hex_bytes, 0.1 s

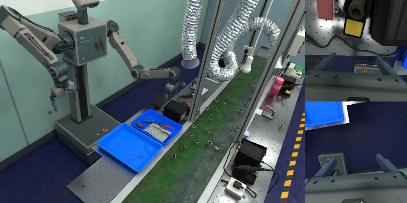R -396 784 979, 4 100 -2, -63 2 -78, 110. L 225 985 1412, 0 100 0, -63 0 -78, 110. Camera 1062, 5 59 80, 100 -9 0

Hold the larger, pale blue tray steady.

8328637BE82586A80E000800800800800800800000
